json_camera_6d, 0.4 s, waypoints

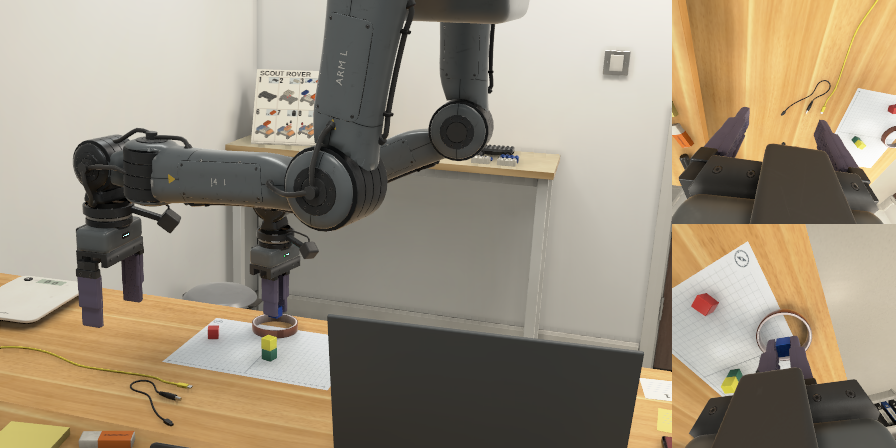R -114 156 1583, -2 96 27, 53 -22 82, 19. L -319 116 1208, -3 96 27, 31 -25 92, 94. Base. Camera 629, 2 -96 -27
{"right": {"position": [-0.114, 0.156, 1.583], "rotation": [-0.849, -0.158, 0.504, 0.528, -0.217, 0.821], "gripper": 0.019}, "left": {"position": [-0.319, 0.116, 1.208], "rotation": [-0.952, -0.106, 0.289, 0.306, -0.251, 0.918], "gripper": 0.094}, "base": [0.000, 0.000, 0.000]}

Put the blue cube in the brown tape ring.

{"right": {"position": [-0.114, 0.158, 1.585], "rotation": [-0.849, -0.161, 0.504, 0.528, -0.217, 0.821], "gripper": 0.011}, "left": {"position": [-0.319, 0.116, 1.208], "rotation": [-0.952, -0.106, 0.289, 0.306, -0.251, 0.918], "gripper": 0.094}, "base": [0.000, 0.000, 0.000]}
